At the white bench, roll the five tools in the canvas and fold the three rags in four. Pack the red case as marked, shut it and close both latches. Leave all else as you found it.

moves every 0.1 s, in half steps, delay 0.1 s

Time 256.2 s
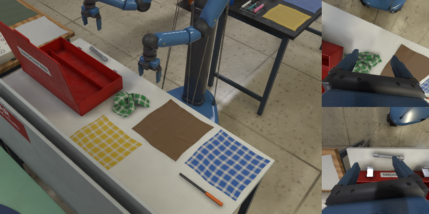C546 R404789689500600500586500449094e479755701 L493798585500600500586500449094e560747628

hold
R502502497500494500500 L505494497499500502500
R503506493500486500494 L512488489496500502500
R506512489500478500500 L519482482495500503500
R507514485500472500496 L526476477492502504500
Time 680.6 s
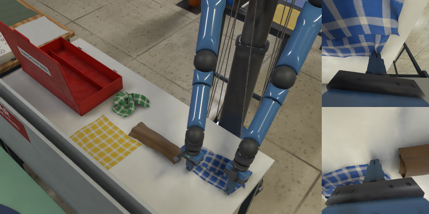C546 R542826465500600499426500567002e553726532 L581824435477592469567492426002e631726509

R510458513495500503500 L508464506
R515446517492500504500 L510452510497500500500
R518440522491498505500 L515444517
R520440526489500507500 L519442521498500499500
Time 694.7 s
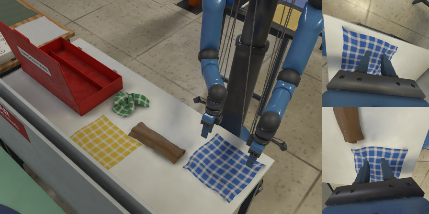C546 R559796492491599489556515582034e564752577 L603797454488598487444482419034e648746531

R507496511498516499500 L507496508501514496500
R503498505498508499500 L503498502501508498500
hold
hold
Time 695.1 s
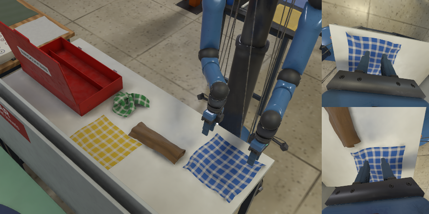C546 R561796494490599488566515574034e565753579 L605796455490599488434485426034e649747532

R500500500
R500502500 L498500499
R497514498503500500500 L498512496501500498500
R495528493504500498500 L495526493502500497500
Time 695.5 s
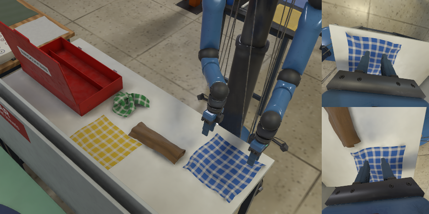C546 R561796494490599489566515574034e565753579 L605797455490599489434485426034e649747531

R492542491507500495500 L493540489504500495500
R492550488505500494500 L492550484507500495500
R490552487505500494500 L491552483507500495500
R490554487507500495500 L492552484505500494500
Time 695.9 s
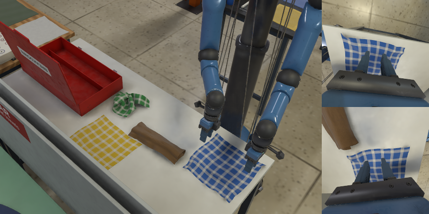C546 R559806491494600493566509574034e564752576 L603807452494600493434491426034e646744527

R490554490507500495500 L494550485505500494500
R490552490507500495500 L494550485507500495500
R492548491505500494500 L493548487505500497500
R495544493504500495500 L495546491502500497500
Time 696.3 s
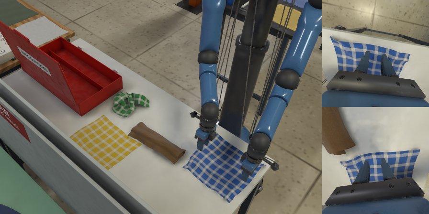C546 R557818489498600498566503575034e563750570 L602818448498600498434497425034e641737518

R497538495 L498538496502500497500
R497528498501500498500 L498528499
R500514500 L500514500
hold
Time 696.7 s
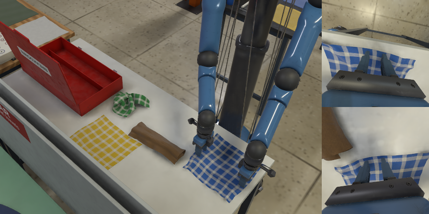C546 R556826488500600501566499575034e562749565 L601826447500600499434500425034e635728509

R502498501500500500497
R502500501500500500508
R500500500
hold
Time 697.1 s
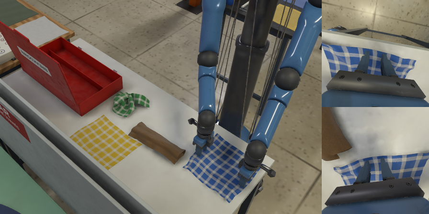C546 R556826488500600500566500575032e562749565 L601826447500600499434499425034e635728509

hold
hold
hold
L500500500
R500504500 L500504500
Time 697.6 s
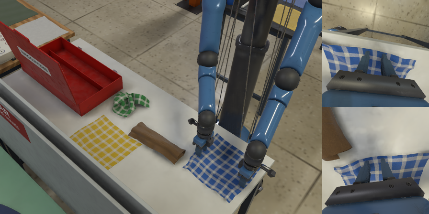C546 R556826488500600500566500575032e562749565 L601826447500600499434499425034e635728509

R500506500 L500504500
R499508502 L500504500
R499508502500500500495 L500504500501500498491
R500506500
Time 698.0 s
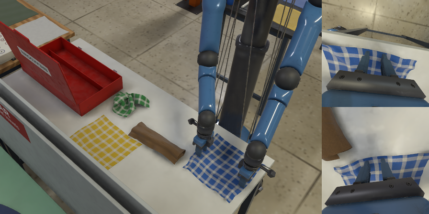C546 R556826488500600500566500575032e562748565 L601827447500600499434499425034e634726507

R500506500500500500495 L500506500
hold
hold
hold
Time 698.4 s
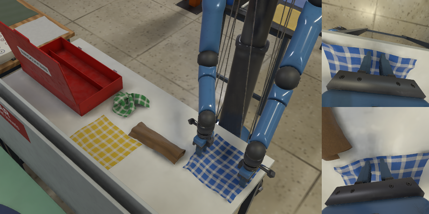C546 R556826488500600500566500575027e562749565 L601827447500600499434500425026e633724505

R499506502501500498495 L502504501500500500497
hold
hold
R500504503
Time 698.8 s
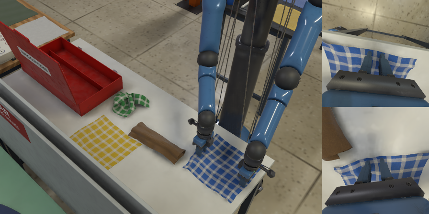C546 R556826487500600500566500575027e562748565 L601827447500600499434500425023e634725506

L502506501
R500506500
R500506500500500500495 L502504501502500501493
hold
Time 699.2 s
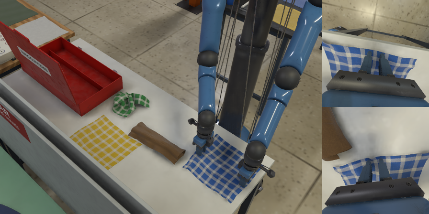C546 R556826488500600500566500575018e562749565 L601827447500600499434500425023e633724506

L500504500500500500500
hold
R499504502502500501494 L500506503500500500496
hold
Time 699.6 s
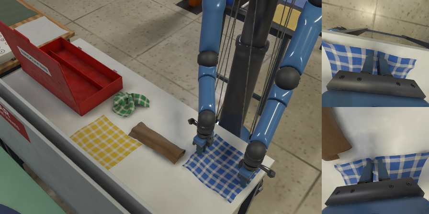C546 R556826488500600500566500575013e562749565 L601827447500600499434500425014e634725506

R500504500
L502504501
R500504500500500500497 L502504501500500500495
R500506500500500500505
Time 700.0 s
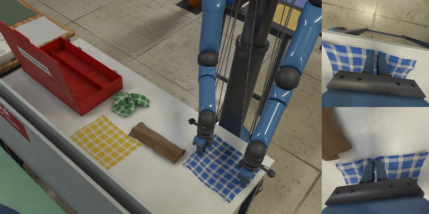C546 R556826488499600500566500575010e562749565 L601827447500600499434500425009e634725506

R500504500501500498509 L500506500
L500506500
R500506500500500500497 L499506502502500501497
hold
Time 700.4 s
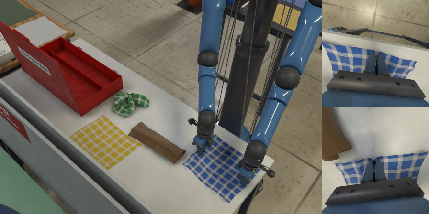C546 R556826488500600500566500575008e562748564 L601827447500600499434500425004e634725506

L502504501500500500504
hold
L502506501500500500495
hold
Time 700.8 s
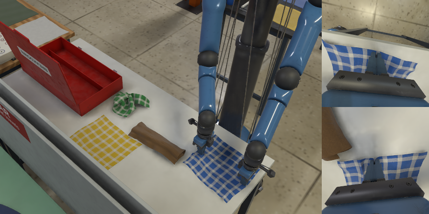C546 R556826488500600500566500575003e562749565 L601827447500600499434499425005e634726507

L502506501
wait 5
R499504502
hold
R500506500
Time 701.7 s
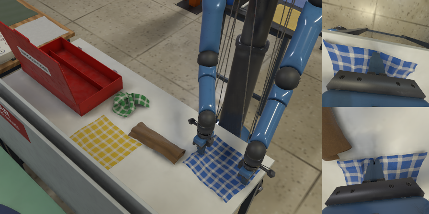C546 R556826488500600500566500575003e562749565 L601827447500600499434499425000e634725506

L502504501
hold
hold
L500506500
R500504500
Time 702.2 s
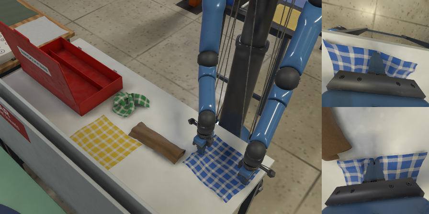C546 R556826488500600500566500575003e562749565 L601827447500600499434499425000e634726507

L502506501
hold
R500506500
hold
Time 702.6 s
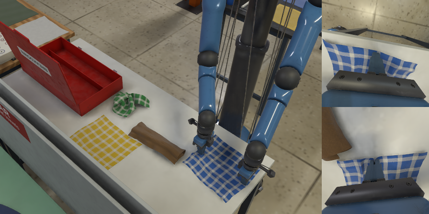C546 R556826488500600500566500575003e562749565 L601827447500600499434499425000e634725506

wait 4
R500504500 L502504501
hold
L502506501
R500506500
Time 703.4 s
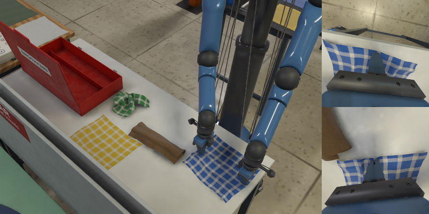C546 R556826488500600500566500575003e562749565 L601827447500600499434499425000e634726507

hold
hold
hold
R500504500
hold
R500506500
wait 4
R500504500
hold
R500506500
hold
hold
hold
R500504500
hold
R500506500
hold
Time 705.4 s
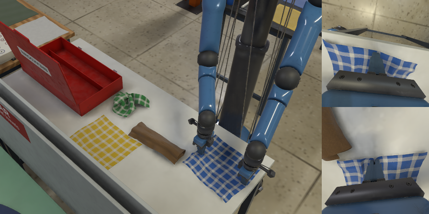C546 R556826488500600500566500575003e562749565 L601827447500600499434499425000e634725506

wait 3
R500504500
hold
hold
L500502497
hold
L500502500
hold
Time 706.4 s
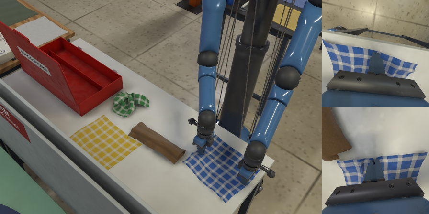C546 R556826488500600500566500575003e562749565 L601827447500600499434500425000e633724505

hold
L500500500
hold
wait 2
L500500500500500500533
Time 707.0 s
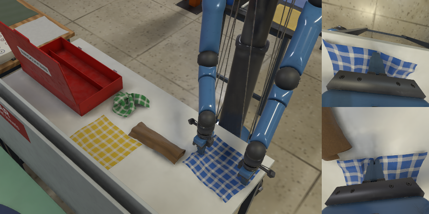C546 R556826488500600500566500575003e562749565 L601826447500600499434499425000e634725506

hold
hold
hold
hold
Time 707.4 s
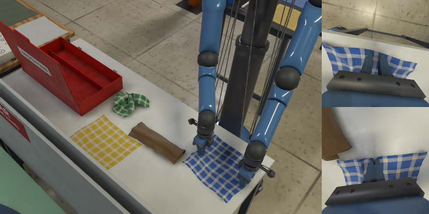C546 R556826488500600500566500575003e562749565 L601826447500600499434499425028e634725507

hold
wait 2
L503502500503500500500
L506502502504500498500
Le489474478
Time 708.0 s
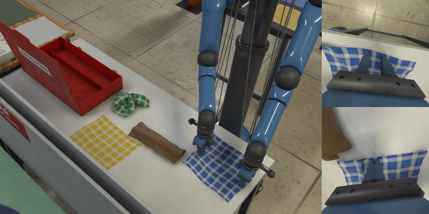C546 R556826488500600500566500575003e562749565 L601826447500600500434500425033e633723505

L502502501
hold
hold
hold
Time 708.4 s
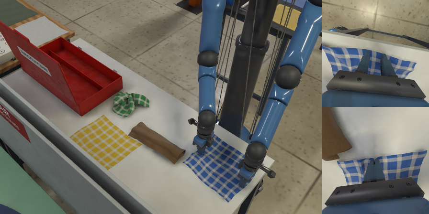C546 R556826488500600500566500575003e562748565 L601827447501600501434501425033e632720503

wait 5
Le503512505
Le507522511
Le505520509
Le503514505
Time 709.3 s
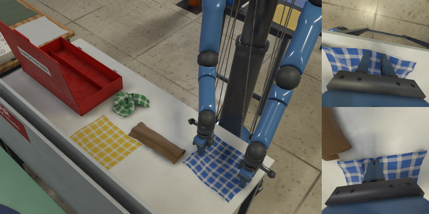C546 R556826488500600500566500575003e562749565 L601827447501600501434501425033e633722504

Le502512504
Le502510504
Le500508503
Le502508501
